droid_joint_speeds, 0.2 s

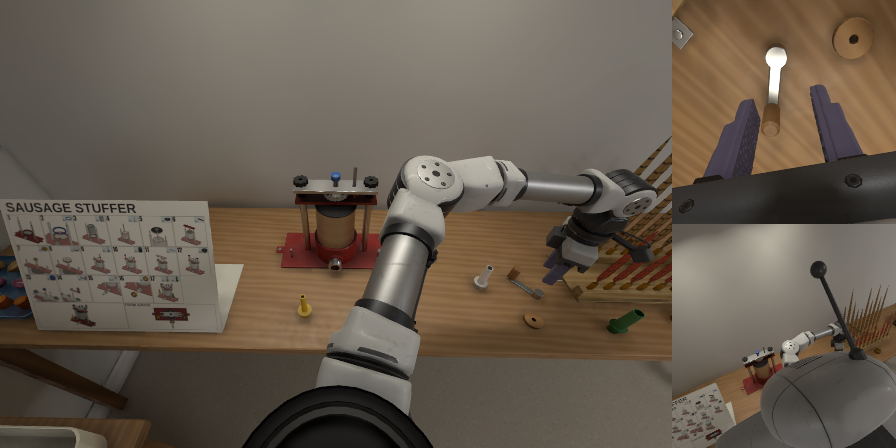R joints 15 100 100 74 77 83 33, 624 -482 99, -1 0 -100, -86 51 1, 40. Torso joints 601. Base. Camera 251 1 615, 71 1 -70, 1 -100 0

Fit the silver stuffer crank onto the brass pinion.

[0.18, -0.18, 0.12, -0.16, 0.13, -0.14, -0.02, 0.64, 0.000, 0.000, 0.000, 0.00]
